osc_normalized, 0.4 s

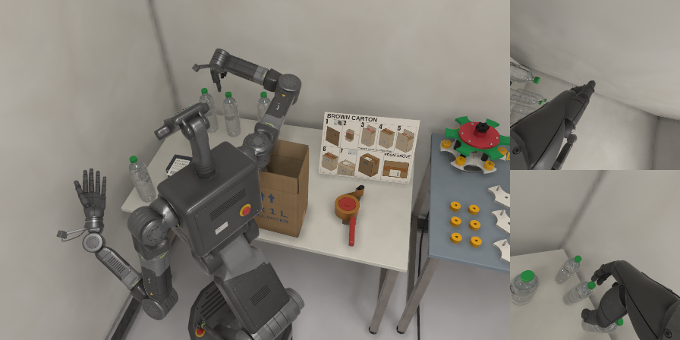R 533 -453 1149, 4 -2 -100, 88 -46 5, 56, tips 15 11 124, 23 82 126, 7 82 125, -10 40 66, -22 39 59. L 347 252 1220, 11 -48 87, -92 27 27, 29, tips 56 -104 74, 26 -141 100, 4 -154 102, -18 -145 97, -40 -123 85. Base. Camera -787 419 2228, 54 -42 -73, -67 -73 -7

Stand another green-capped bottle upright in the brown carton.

[-0.128, -0.569, -0.131, -0.006, -0.003, -0.170, -0.17, 0.000, 0.000, 0.000, 0.000, 0.000, 0.000, 0.000, 0.000, 0.000, 0.000, 0.000, 0.000, 0.000, 0.000, 0.000, -0.001, -0.002, 0.001, 0.000, 0.000, 0.000, 0.41, 0.000, 0.000, 0.000, 0.000, 0.000, 0.000, 0.000, 0.000, 0.000, 0.000, 0.000, 0.000, 0.000, 0.000, 0.000, 0.000, 0.000, 0.000]
